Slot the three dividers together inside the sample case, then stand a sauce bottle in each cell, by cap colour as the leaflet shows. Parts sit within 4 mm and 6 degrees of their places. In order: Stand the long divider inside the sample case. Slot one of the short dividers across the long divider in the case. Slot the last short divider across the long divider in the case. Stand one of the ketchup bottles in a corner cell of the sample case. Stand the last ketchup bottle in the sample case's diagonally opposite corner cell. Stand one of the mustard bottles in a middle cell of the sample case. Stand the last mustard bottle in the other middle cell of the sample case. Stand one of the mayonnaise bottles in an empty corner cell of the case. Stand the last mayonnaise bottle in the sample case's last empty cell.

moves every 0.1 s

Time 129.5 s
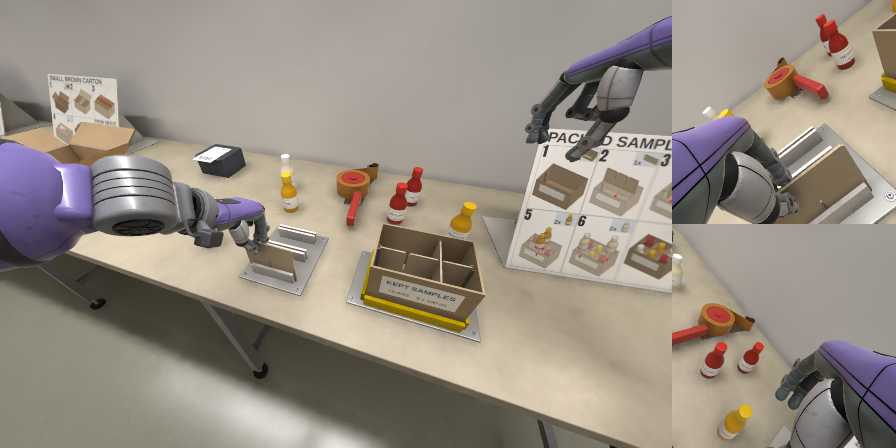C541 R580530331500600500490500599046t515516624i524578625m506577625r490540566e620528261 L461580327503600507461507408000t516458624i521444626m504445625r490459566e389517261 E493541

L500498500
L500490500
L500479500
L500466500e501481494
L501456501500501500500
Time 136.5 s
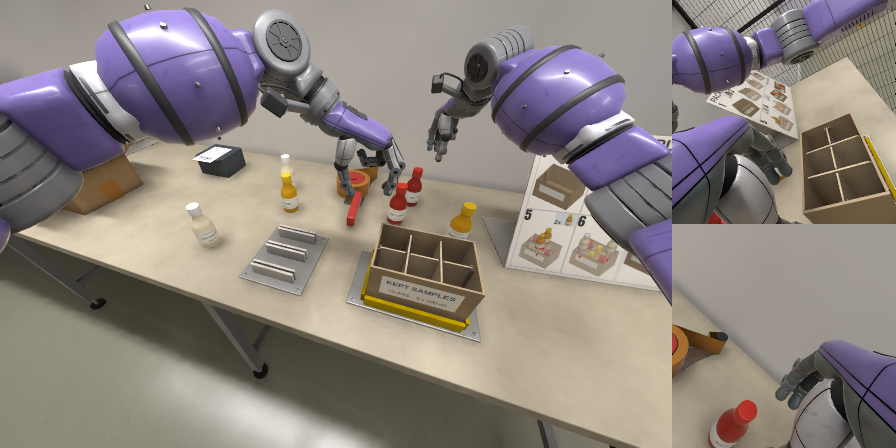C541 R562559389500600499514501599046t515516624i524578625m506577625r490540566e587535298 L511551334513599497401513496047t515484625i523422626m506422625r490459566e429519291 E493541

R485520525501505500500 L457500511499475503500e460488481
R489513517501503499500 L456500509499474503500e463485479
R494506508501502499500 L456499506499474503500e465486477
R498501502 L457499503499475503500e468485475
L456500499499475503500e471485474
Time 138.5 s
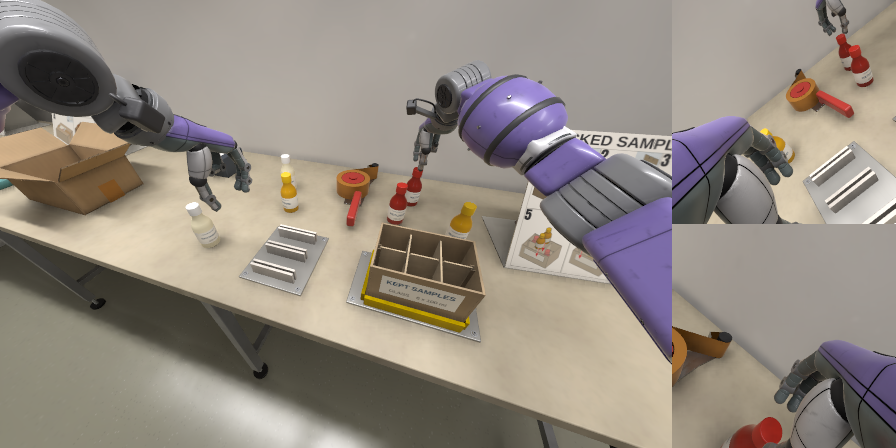C541 R558570395500600501518499598038t515520624i524573625m506573625r490540566e578538302 L454553333500600500461500408047t515484625i524422626m506422625r490459566e390506257 E493541

R500521500t500503500i500496500m500496500
R500512500t500503500i500496500m500496500
R500504500t500503500i500496500m500496500
Rt500503500i500496500m500496500
Rt500503500i500496500m500496500
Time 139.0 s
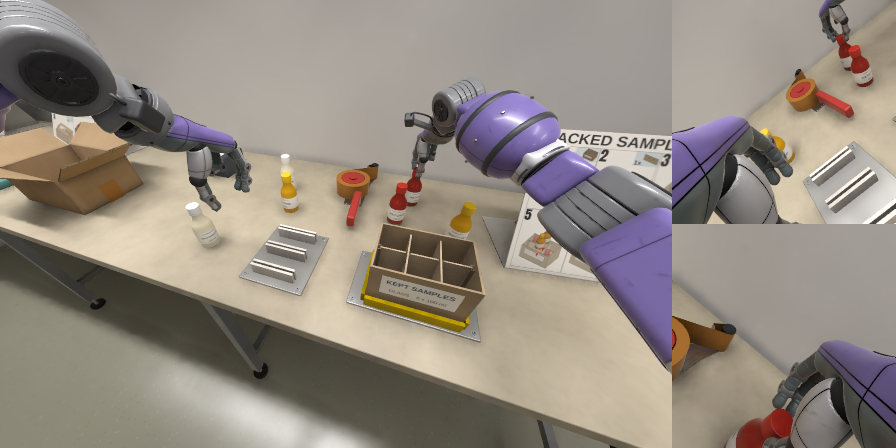C541 R558575395500600501518499598027t515525624i524567625m506567625r490540566e579541301 L454553333500600500460500408047t515484625i524422626m506422625r490459566e390506257 E493541

Rt500504500i500496500m500496500
Ri500496500m500496500
Rt500504500i500496500m500496500
Rt500499500i500495500m500496500
Rt500506499i499498499m500498499r500500499
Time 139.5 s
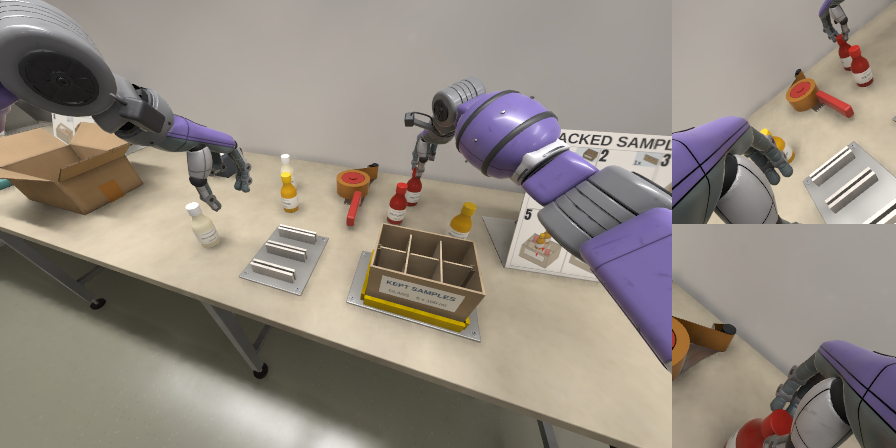C541 R558574395500600501518499598022t515525625i524562626m506562625r490540566e579541301 L454553333500600500460500408047t515484625i524422626m506422625r490459566e390506257 E493541

Rt501517495i499494498m500494497r500500497
Rt502528490i498490496m500490495
Rt503528490i498487496m500488495r500500497
R500498500i498486495m499486494r500500497 L501501501
R500489500r500500497 L505502509
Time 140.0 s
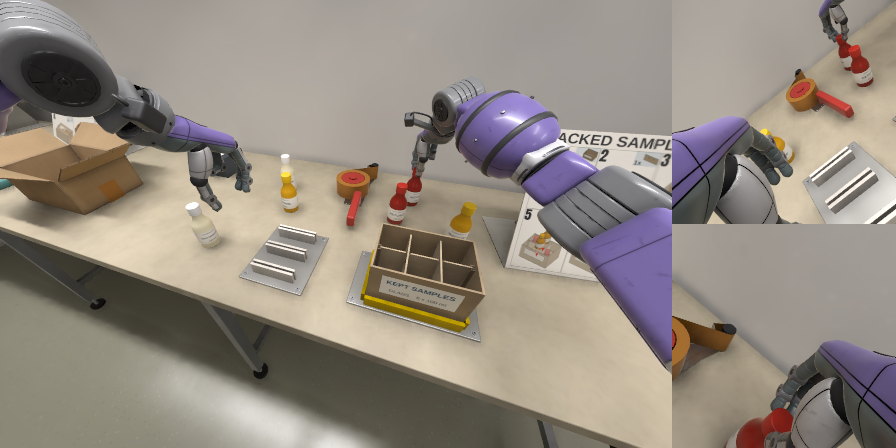C541 R558574395500600501518499598018t516529624i524562625m506563625r490540562e579541301 L454553333500600500460500408047t515484625i524422626m506422625r490459566e390506258 E493541

R500478500r500500497 L510503518
R500466500m500487494r500501497 L516503527500499500500
R500458500 L519505534
R500449500r500501497e491469505 L522505539500499500500e531498532
R500447498499499499500e491467503 L524506540500498500500e534498532
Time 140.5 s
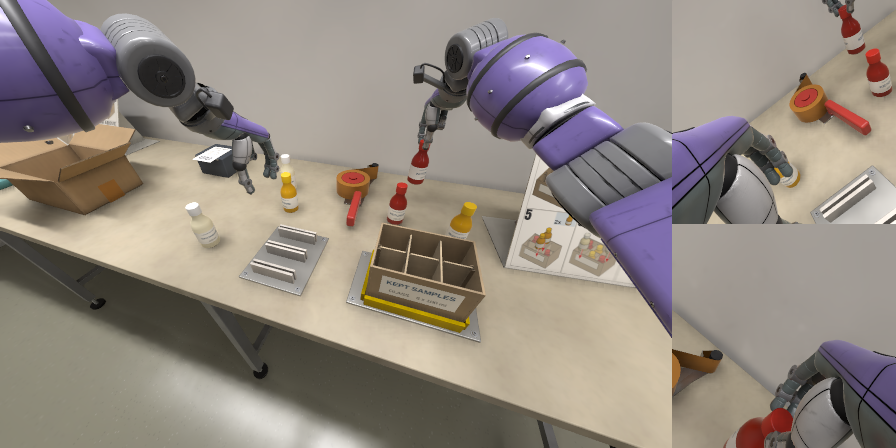C541 R559552395500600501518499598018t516529624i524562625m506562625r490541557e576531303 L464555351500600499462499408047t515484625i524422626m506422625r490459566e402505271 E493541

R499451488500493499500e502476498 L528507539501498500500
R497459476500487500500r500501499e517488492 L531508537501498500500
R497475462500483500500e533504485 L534508535501498500500
R495492451499480500500e541513480 L535508531501498500500
R494500446499482500500 L535508527501498500500
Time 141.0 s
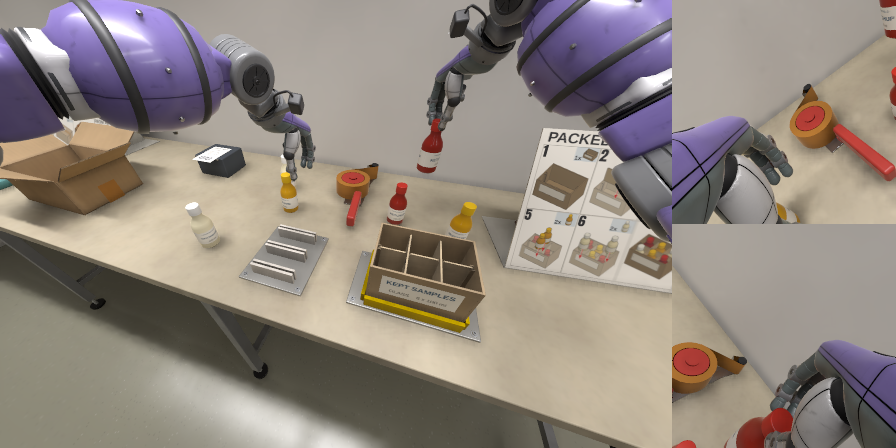C541 R556538377500600501490499599018t516529624i524562625m506562625r490542556e588527297 L482560370500600499465499406047t515484625i524422626m506422625r490459566e424508287 E493541

R493501444499485500500 L534508522501498500500
R491500443499487500500 L527506516
R492500446498489500500 L518504510501499500500
R492500450498490500500 L509502505501499500500
R493501458498492501500
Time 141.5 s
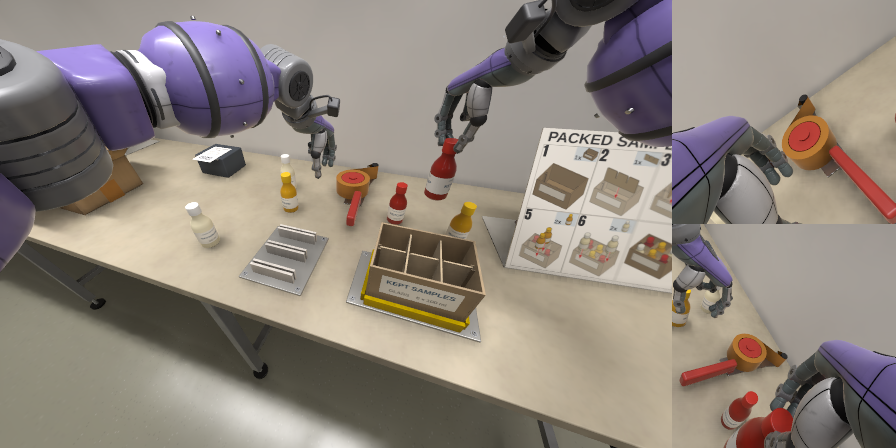C541 R552538348501600501469499595018t516529624i524562625m506562625r490542556e604532285 L492562376500600499467499406047t515484625i524422626m506422625r490459566e440513293 E493541

R495501468498494501500
R497500479499496500500
R498500489499497500500e505497494
hold
hold
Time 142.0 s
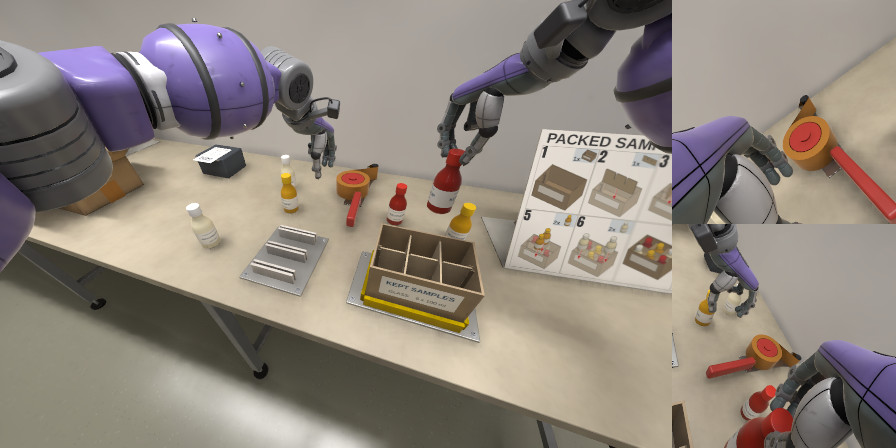C541 R551538341501600500464500593018t516529624i524562625m506562625r490542556e608533281 L492563376500600500467500406047t515484625i524422626m506422625r490459566e440513293 E493541

R500501500
hold
B500502498
B501505494
B502508490
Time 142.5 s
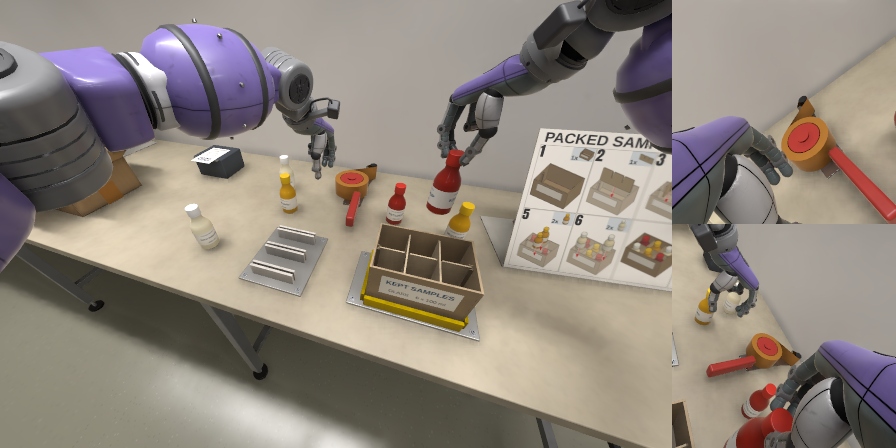C541 R551539341501600500463500593018t516529624i524562625m506562625r490542556e608533281 L492563376500600500467500406047t515484625i524422626m506422625r490459566e440513293 E493541

B503511487
B504514483
B504517478
B505519475
B506522472
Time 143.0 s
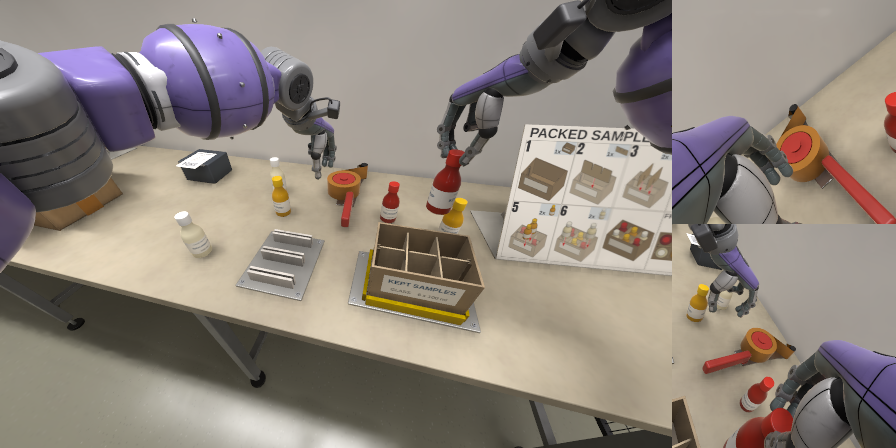C541 R551539341501600500463500593018t516529624i524562625m506562625r490542556e608533282 L492563376500600500467500406047t515484625i524422626m506422625r490459566e440513292 E493541

B507525470
B508528466
B508529463
B509531461
B509533459
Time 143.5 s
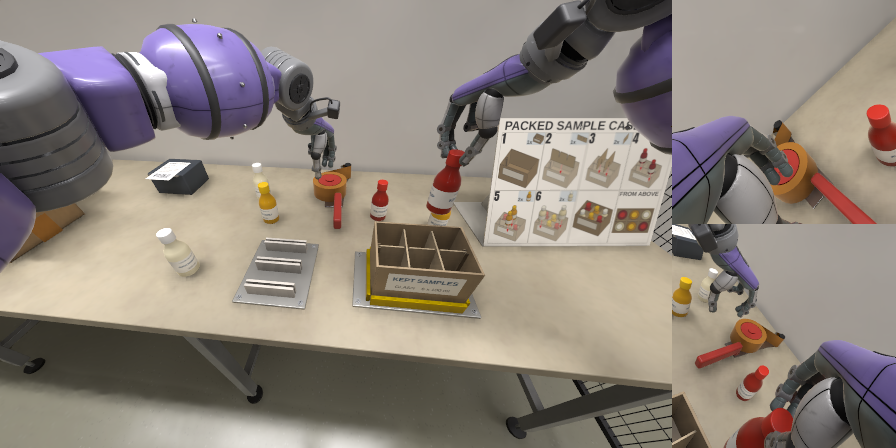C541 R551539341501600500464500593018t516529624i524562625m506562625r490542556e609533282 L492563376500600500467500406047t515484625i524422626m506422625r490459566e440513292 E493541

B510534457
B510536455
B510536455
B511537453
B511538452
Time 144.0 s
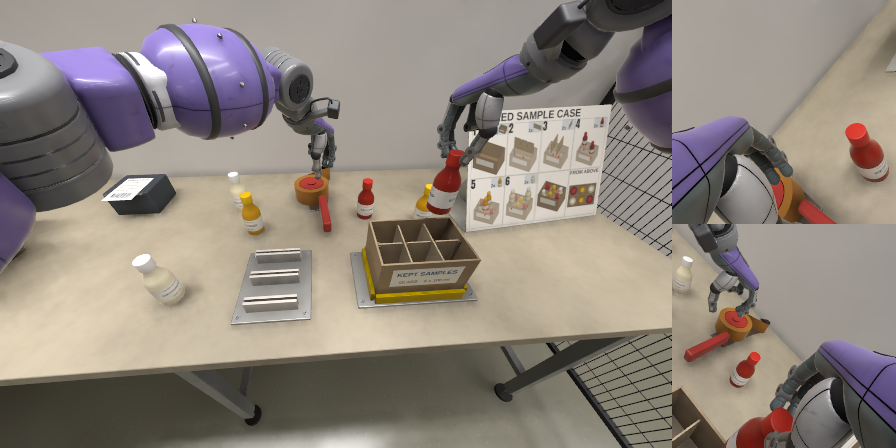C541 R551539341500600500463500593018t516529624i524562625m506562625r490542556e609533282 L492563376500600500467500406047t515484625i524422626m506422625r490459566e440513291 E493541

B511539451
L499500500 B511538452
B511538453
B511538453
B511537453
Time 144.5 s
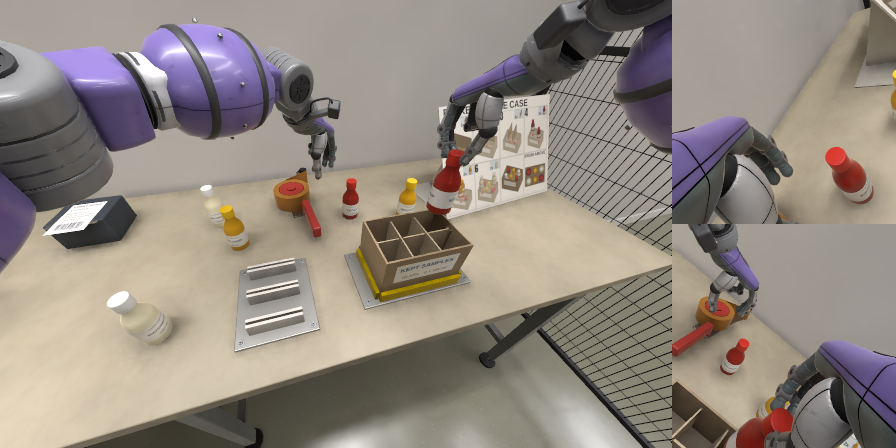C541 R551539341501600500464500593018t516529624i524562625m506562625r490542556e609533282 L492563376500600500467500406047t515484625i524422626m506422625r490459566e441513292 E493541

B510535456
B510534457
B509532460
B509531461
B508529464
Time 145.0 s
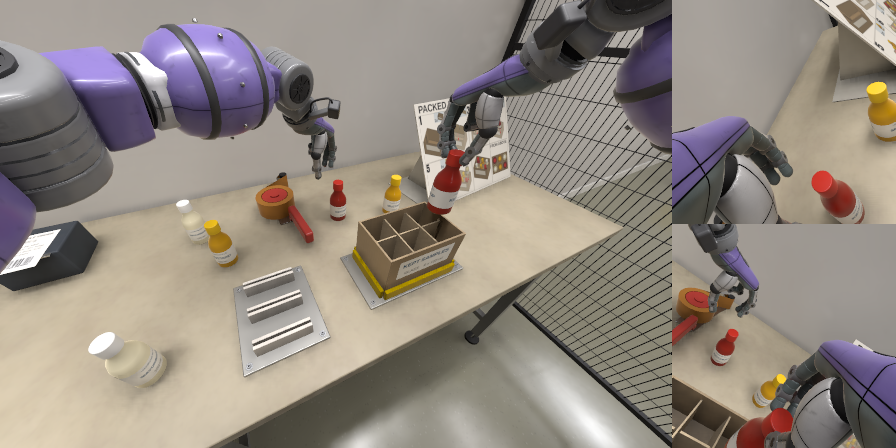C541 R551539341501600500464500593018t516529624i524562625m506562625r490542556e609533282 L492563376500600500467500406047t515484625i524422626m506422625r490459566e441513292 E493541

B507527466
B507524469
B506521473
B505518477
B504516480
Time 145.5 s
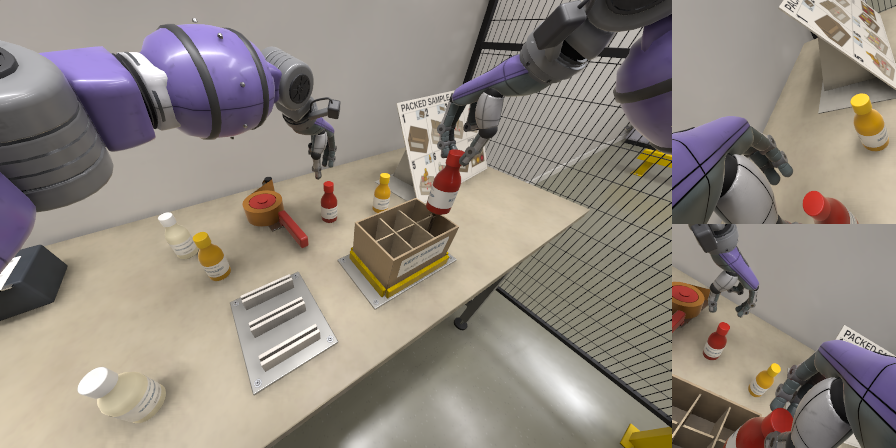C541 R551539341501600500463500593018t516529624i524562625m506562625r490542556e608533281 L492563376500600500467500406047t515484625i524422626m506422625r490459566e440513292 E493541

B503514484
B503511487
B502507491
B501503495
hold
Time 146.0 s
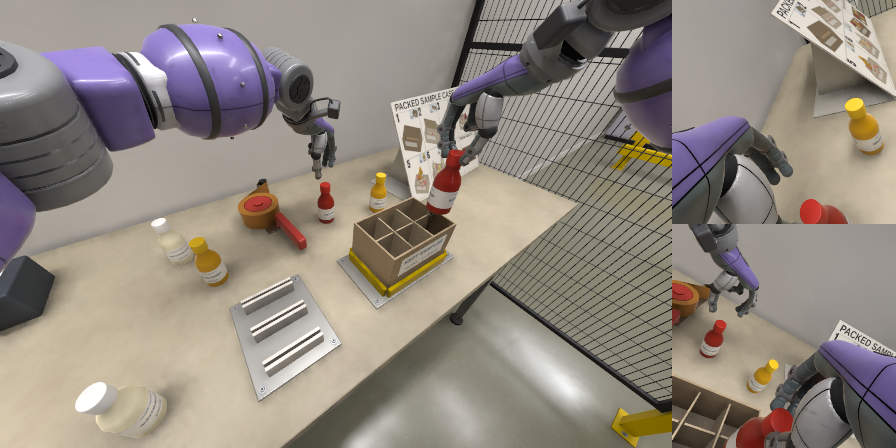C541 R551539341501600500464500593018t516529624i524562625m506562625r490542556e608533280 L492563376500600500467500406047t515484625i524422626m506422625r490459566e440513293 E493541

hold
hold
hold
R500507499 L500508499t500494500i500506500m500505500
R501515498 L501516498500499500500
